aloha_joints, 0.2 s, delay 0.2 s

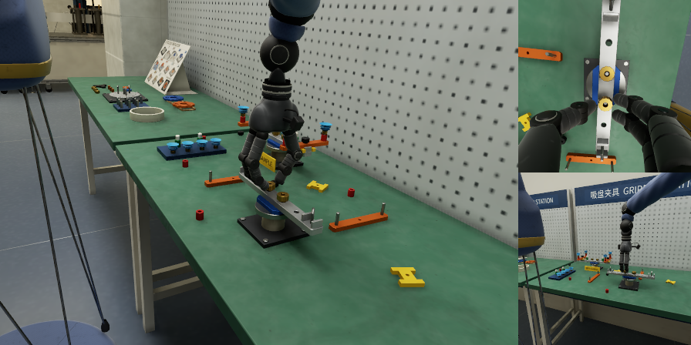R joints 96 63 -118 124 -70 -11 -32, 566 -383 117, 1 -1 -100, -100 -2 -1, 27, tips 0 -25 177, 15 24 178, -15 24 178. Torso joints 837. Base. Camera 152 -1046 446, 46 80 -38, 88 -48 6
[1.668, 1.093, -2.056, 2.157, -1.213, -0.194, -0.566, 0.18, 0.000, -0.025, 0.177, 0.015, 0.024, 0.178, -0.015, 0.024, 0.178, 0.837, 0.000, 0.000, 0.000]

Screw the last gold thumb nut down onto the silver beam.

[1.698, 1.085, -2.095, 2.159, -1.195, -0.182, -1.349, 0.18, 0.000, -0.025, 0.177, 0.015, 0.024, 0.178, -0.015, 0.024, 0.178, 0.836, 0.000, 0.000, 0.000]
